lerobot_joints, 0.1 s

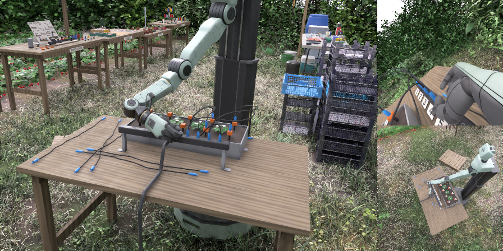R joints 7 45 28 65 -98 -38, 619 160 916, -68 58 -44, 65 76 -1, 10, tips 22 35 128, 23 77 131, 8 53 89, -13 49 79. Torso joints 685. Base. Camera 1693 988 1507, -75 -55 -38, -60 80 3
{"j1.pos": 6.7, "j2.pos": 44.7, "j3.pos": 27.8, "j4.pos": 65.1, "j5.pos": -98.1, "j6.pos": -38.0, "grip.pos": 9, "thumb_x.pos": 22.4, "thumb_y.pos": 35.5, "thumb_z.pos": 128.2, "index_x.pos": 23.3, "index_y.pos": 77.4, "index_z.pos": 130.6, "middle_x.pos": 7.5, "middle_y.pos": 52.7, "middle_z.pos": 89.0, "ring_x.pos": -13.4, "ring_y.pos": 48.6, "ring_z.pos": 79.5, "t1.pos": 684.6, "forward.pos": 0.0, "left.pos": 0.0, "turn_left.pos": 0.0}

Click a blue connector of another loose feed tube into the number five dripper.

{"j1.pos": 6.7, "j2.pos": 44.2, "j3.pos": 29.4, "j4.pos": 65.1, "j5.pos": -98.3, "j6.pos": -37.4, "grip.pos": 9, "thumb_x.pos": 22.3, "thumb_y.pos": 35.6, "thumb_z.pos": 128.2, "index_x.pos": 23.8, "index_y.pos": 76.4, "index_z.pos": 130.4, "middle_x.pos": 7.5, "middle_y.pos": 52.8, "middle_z.pos": 89.5, "ring_x.pos": -13.4, "ring_y.pos": 48.7, "ring_z.pos": 79.7, "t1.pos": 684.6, "forward.pos": 0.0, "left.pos": 0.0, "turn_left.pos": 0.0}
